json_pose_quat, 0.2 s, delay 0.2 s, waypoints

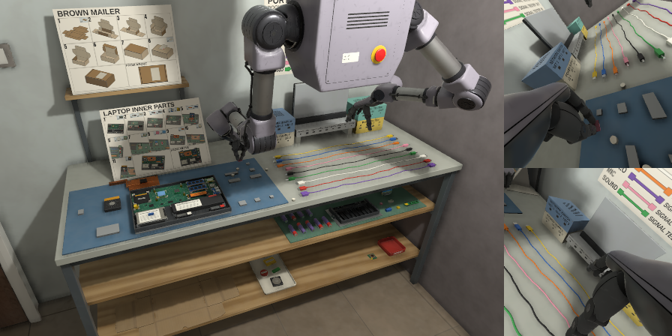R 321 -367 172, 0 0 -100, 97 25 0, 96, tips 15 -12 123, 26 105 124, 5 106 125, -16 106 122, -40 102 103. L 430 164 54, 0 1 -100, -41 91 1, 0, tips 15 -39 125, 21 -55 126, 5 -45 63, -12 -42 56, -28 -40 51. Base. Camera -851 618 814, 79 -32 -52, -37 -93 0
{"right": {"position": [0.321, -0.367, 0.172], "rotation": [0.000, 0.614, 0.789, 0.003], "gripper": 0.096, "thumb": [0.015, -0.012, 0.123], "index": [0.026, 0.105, 0.124], "middle": [0.005, 0.106, 0.125], "ring": [-0.016, 0.106, 0.122], "little": [-0.040, 0.102, 0.103]}, "left": {"position": [0.430, 0.164, 0.054], "rotation": [0.000, -0.210, 0.978, 0.007], "gripper": 0.000, "thumb": [0.015, -0.039, 0.125], "index": [0.021, -0.055, 0.126], "middle": [0.005, -0.045, 0.063], "ring": [-0.012, -0.042, 0.056], "little": [-0.028, -0.040, 0.051]}, "base": [0.000, 0.000, 0.000]}

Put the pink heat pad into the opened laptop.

{"right": {"position": [0.319, -0.370, 0.173]}, "left": {"position": [0.428, 0.160, 0.053], "rotation": [-0.001, -0.210, 0.978, 0.005], "thumb": [0.017, -0.054, 0.119], "index": [0.020, -0.041, 0.120], "ring": [-0.012, -0.043, 0.056], "little": [-0.027, -0.040, 0.051]}, "base": [0.004, 0.012, 0.002]}
